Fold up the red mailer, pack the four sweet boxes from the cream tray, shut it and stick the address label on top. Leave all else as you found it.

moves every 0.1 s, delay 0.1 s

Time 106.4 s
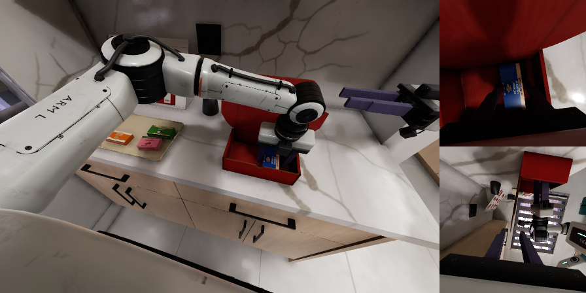C548 R577548335404500527473500404039e620557245 L543605325505598520596500472069e465525313 E516548

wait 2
L499480500
L499460501
L496451500
L489454501500501500500
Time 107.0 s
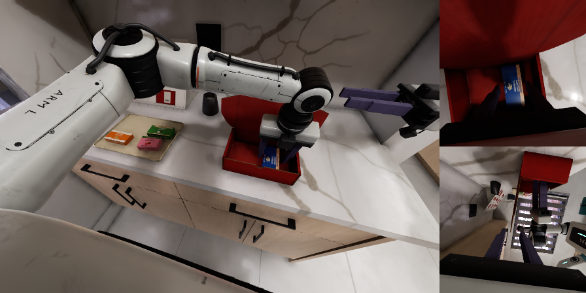C548 R577548335404500527473500404039e620557245 L542593325506598520596500472069e463518313 E516548

L467470506500508500500e463482505
L446489511500515500500e440492510
L436497514500518500500e429501508
L435498514499519501500e429507502
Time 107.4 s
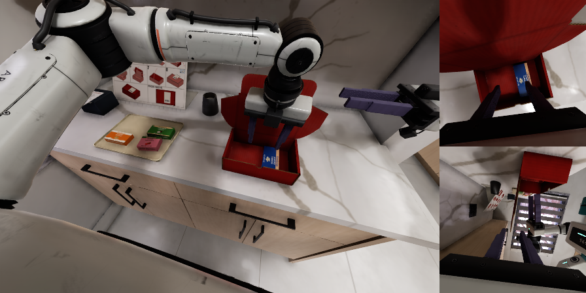C548 R577548335404500527473500404039e620557245 L525583329509598520591500458069e440514315 E516548

L435498513499520501500e430507494
L435499513500520501500
L434500513500520501500
L435502513499520501500
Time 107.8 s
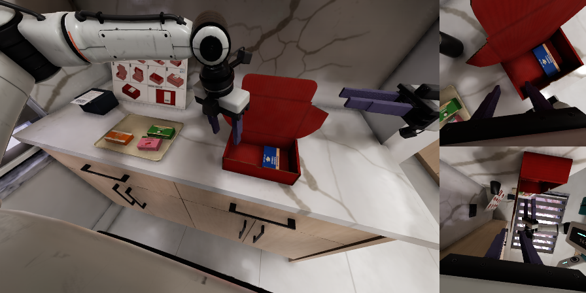C548 R577548335404500527473500404039e620557245 L497581334515598516574500433069e409519310 E516548

L435504513499520501500
L435505513500520501500e451513470
L436505513500521501500
L436504513500521501500
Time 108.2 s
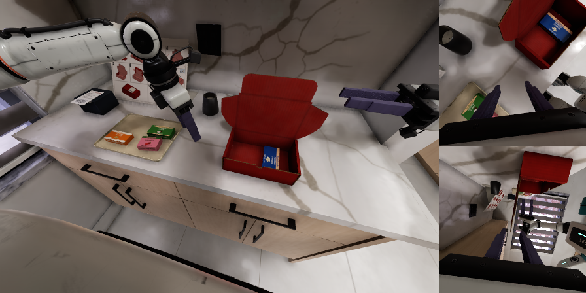C548 R577548335404500527473500404039e620557245 L468583340519598511550500413069e387526297 E516548

L436504513500520501500
L435504513501520501500
L435504513501521501500
L435504514500521501500
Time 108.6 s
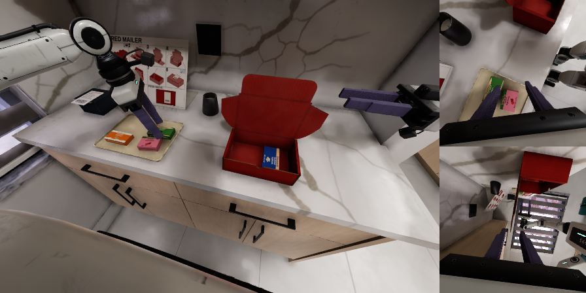C548 R577548335404500527473500404039e620557245 L443584345521598505525500403069e378530288 E516548

L436504514500521501500
L436504514501521501500e496500493
L435504514501521501500e500497500
L439504513501520501500
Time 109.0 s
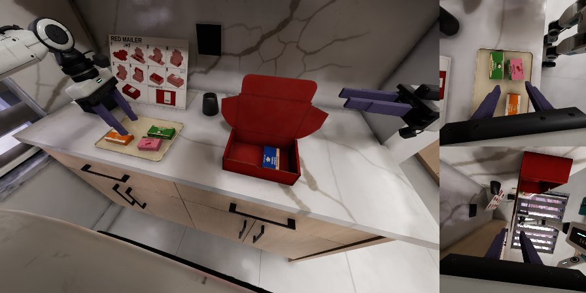C548 R577548335404500527473500404039e620557245 L411586352522598498489500401069e374532283 E516548

L463503508501512501500
L488501503500504502500
hold
hold
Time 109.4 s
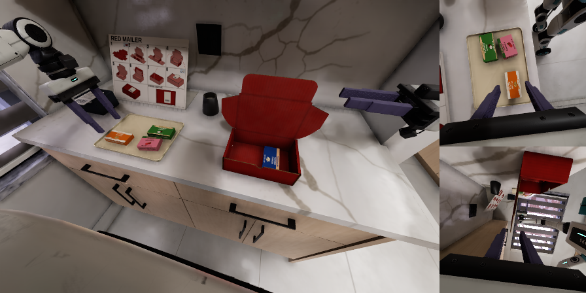C548 R577548335404500527473500404039e620557245 L398587354521598494474500403069e375532284 E516548

hold
hold
L500514500
L499528500
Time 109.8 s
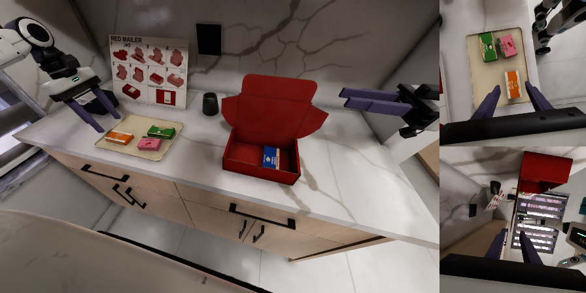C548 R577548335404500527473500404039e620557245 L398587354520598494474500403069e375531284 E516548

L498531499
L499527499
L500524500501500500500
L500521500
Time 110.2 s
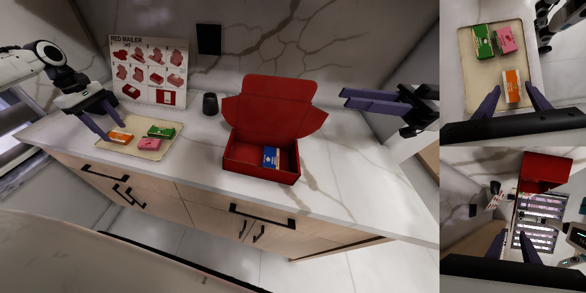C548 R577548335404500527473500404039e620557245 L397601354520598494474500403069e374535283 E516548

L500513500
hold
hold
L500499500500500500472
